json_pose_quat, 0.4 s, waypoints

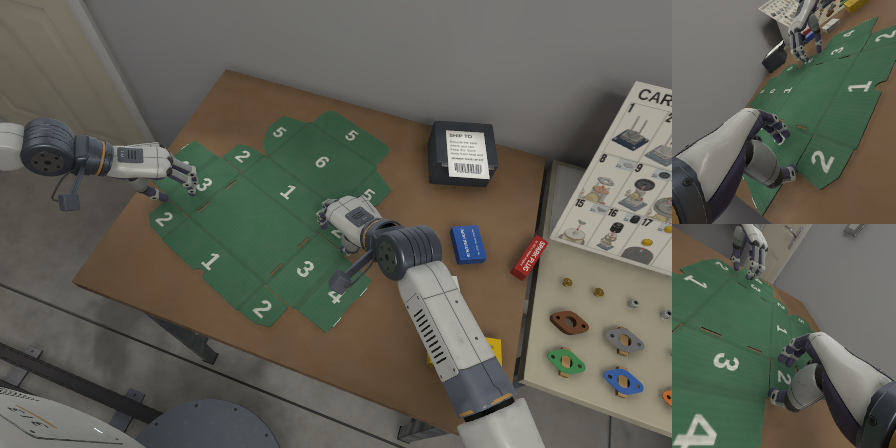R 537 -168 822, 14 20 -97, 55 80 24, 43, tips 17 17 124, 24 76 125, 6 76 125, -10 40 66, -21 39 59. L 515 162 822, 14 -20 -97, -55 80 -24, 43, tips 13 -18 124, 24 -76 125, 6 -76 125, -10 -40 67, -22 -39 60. Camera 189 -283 1513, 47 16 -87, 34 -94 1
{"right": {"position": [0.537, -0.168, 0.822], "rotation": [0.036, 0.297, 0.947, 0.118], "gripper": 0.043, "thumb": [0.017, 0.017, 0.124], "index": [0.024, 0.076, 0.125], "middle": [0.006, 0.076, 0.125], "ring": [-0.010, 0.040, 0.066], "little": [-0.021, 0.039, 0.059]}, "left": {"position": [0.515, 0.162, 0.822], "rotation": [0.039, -0.296, 0.947, -0.116], "gripper": 0.043, "thumb": [0.013, -0.018, 0.124], "index": [0.024, -0.076, 0.125], "middle": [0.006, -0.076, 0.125], "ring": [-0.010, -0.040, 0.067], "little": [-0.022, -0.039, 0.060]}}

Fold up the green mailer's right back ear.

{"right": {"position": [0.600, -0.167, 0.819], "rotation": [0.037, 0.297, 0.947, 0.118], "thumb": [0.014, 0.017, 0.125], "middle": [0.006, 0.075, 0.125], "ring": [-0.010, 0.041, 0.066]}, "left": {"position": [0.485, 0.144, 0.819], "rotation": [0.036, -0.296, 0.947, -0.116], "gripper": 0.044, "thumb": [0.018, -0.017, 0.125], "little": [-0.021, -0.039, 0.060]}}
